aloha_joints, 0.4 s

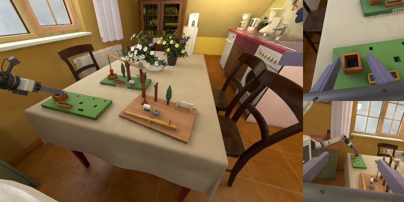R joints 48 35 2 113 -58 83 -21, 375 -113 355, -1 100 -7, 100 1 -1, 128. L joints -25 69 54 76 -97 69 -27, 433 729 82, 72 8 -69, 12 -99 0, 68. Torso joints 194. Base. Camera 150 35 418, 73 32 -60, 40 -92 0
[-0.430, 1.199, 0.946, 1.318, -1.688, 1.196, -0.468, 0.53, 0.845, 0.605, 0.033, 1.967, -1.005, 1.446, -0.370, 1.00, 0.194, 0.000, 0.000, 0.000]

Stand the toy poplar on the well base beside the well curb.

[-0.465, 1.125, 1.020, 1.657, -1.789, 1.252, -0.219, 0.35, 0.846, 0.605, 0.033, 1.967, -1.005, 1.445, -0.369, 1.00, 0.194, 0.000, 0.000, 0.000]
